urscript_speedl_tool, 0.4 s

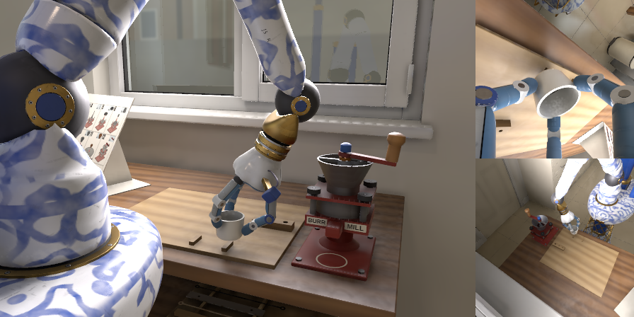R -10 278 688, -43 89 14, -85 -45 27, 51, tips 0 -31 145, 31 16 146, -30 16 146. Camera 352, 0 23 97, 100 0 0

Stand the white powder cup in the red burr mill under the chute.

speedl(in_tool([0.045, -0.120, -0.115, -0.02, -0.82, 1.58]), a=5)
rq_move(190)
set_thumb([0.000, 0.000, 0.000])
set_index([0.000, 0.000, 0.000])
set_middle([0.000, 0.000, 0.000])
